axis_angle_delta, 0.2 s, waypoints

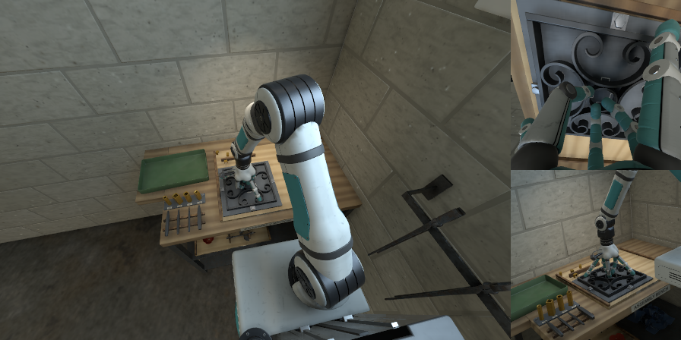R 518 135 73, 1 0 -100, 72 -69 0, 19, tips 0 -18 147, 109 -36 132, 11 14 147, -10 14 147, -111 -36 131. Base. Camera 15 174 854, 59 -11 -80, -18 -98 0

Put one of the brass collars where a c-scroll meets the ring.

position: 2.7 -0.1 1.7; rotation: -0.04 0.03 1.00 1.5; gripper: 2.8; thumb: 0.0 -0.4 0.0; index: 0.3 -0.1 -0.3; middle: 0.3 0.3 0.0; ring: -0.3 0.4 0.0; little: -0.1 0.0 -0.1
